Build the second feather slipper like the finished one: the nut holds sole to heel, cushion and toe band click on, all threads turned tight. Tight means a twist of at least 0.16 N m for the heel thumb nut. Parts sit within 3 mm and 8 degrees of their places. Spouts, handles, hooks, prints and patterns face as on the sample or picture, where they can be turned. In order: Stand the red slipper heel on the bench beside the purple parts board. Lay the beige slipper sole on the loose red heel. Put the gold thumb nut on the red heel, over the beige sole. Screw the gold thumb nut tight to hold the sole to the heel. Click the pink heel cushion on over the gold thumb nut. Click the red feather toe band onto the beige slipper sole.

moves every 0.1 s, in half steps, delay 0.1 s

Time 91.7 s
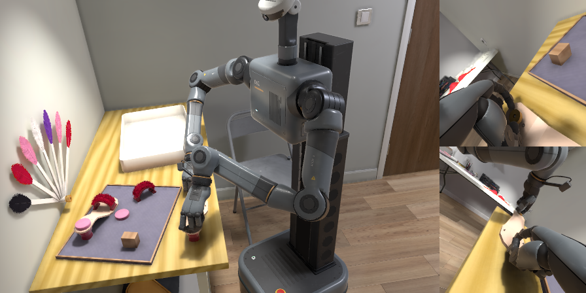C530 R465713515497593465491464407000t535577594i530611620m506540565r487538559e473640634 L468695459500600499536501593014t517475607i526433609m506456574r487460566e557671444

L497502500
Li499505500
Li499505500
L498500499500502500500i499505500
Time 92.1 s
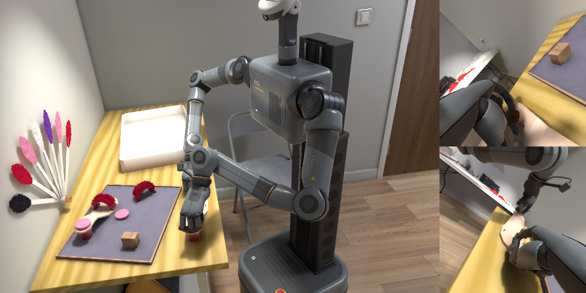C530 R465713515497593465491464407000t535577594i530610620m506540565r487538559e473640634 L467696459500600499536501593014t517477607i525437609m506456575r487460567e556671444

Ri500492503 Li500501500
L497500500501528498500t501497499i500501498m500500499r500500499
L496502499501568498500t501495499i500503498m500500497r500500497e551466449
L494502498503594500500i500503498
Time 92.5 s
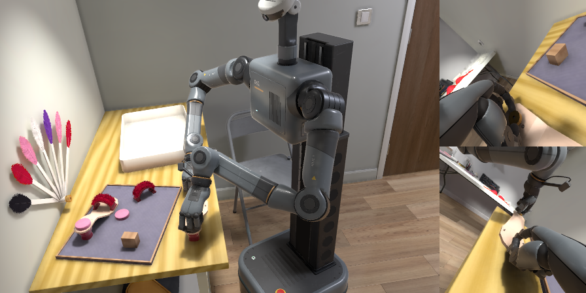C530 R465713515497593465491464407000t535577594i530610621m506540565r487538559e473640634 L467696459500600500545500589013t517477607i525439609m506456575r487460567e558670442

L496500499503600500500i500503499m500500497r500500497
L494502501503602500500t500496499i500504498m500500497r500500497e558434443
L493502502503602500500t500496498i500506497m500500497r500500497
L495500504503602500500t500496498m500500497r500500497
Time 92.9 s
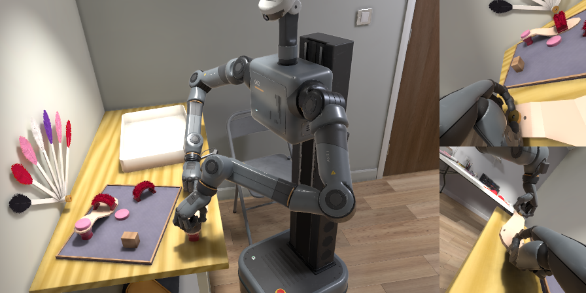C530 R465713515497593465491464407000t535577594i530610621m506540565r487538559e473640634 L466696459500600499593500536010t518474608i525439608m506456571r487459563e571657429

L495500504503602500500t500495497i499508496m500500497r500500497
L495500504503600500500m500500497
L496500505503596500500m500500497r500499497
Ri500492502 L496500505503596500500m500500497
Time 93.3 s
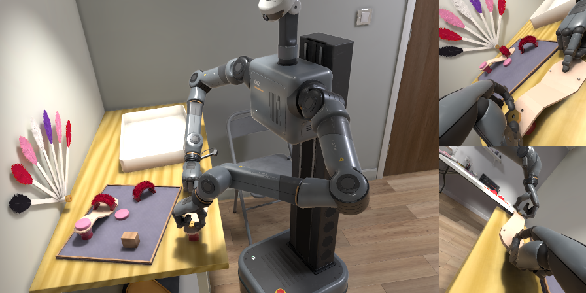C530 R465713515497593465491464407000t535577594i530610621m506540565r487538559e473640634 L465696460500600499592499461009t517473608i525438609m506456567r487459559e572642421

L498498506504600498500
L500498507504602498500m500499498r500499499
L501496508503602500500
L504496508501602498500
